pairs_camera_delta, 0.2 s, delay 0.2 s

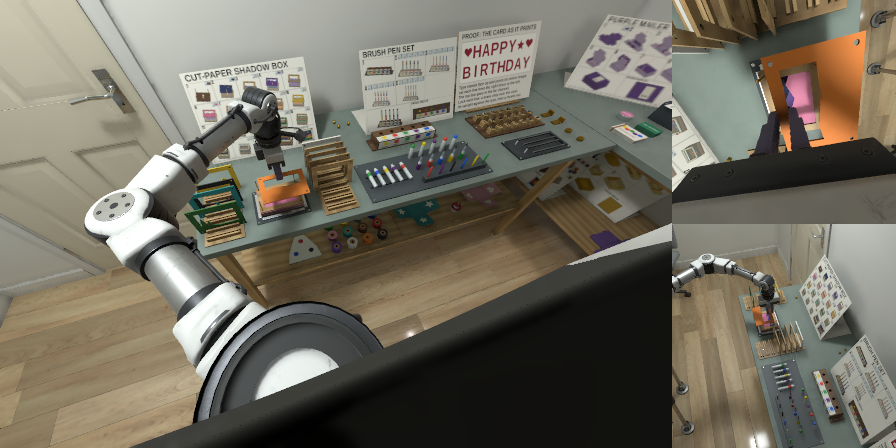R -178 -156 758, -1 54 84, 33 79 -51, 15. Base. Camera 644, 0 -57 -82

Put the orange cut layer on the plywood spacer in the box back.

position x=+3 y=-1 z=+3 rotation rx=-0.7 ry=+1.3 rz=-0.2 grip=-15 | base forward=+0 left=+0 turn_left=+0.0
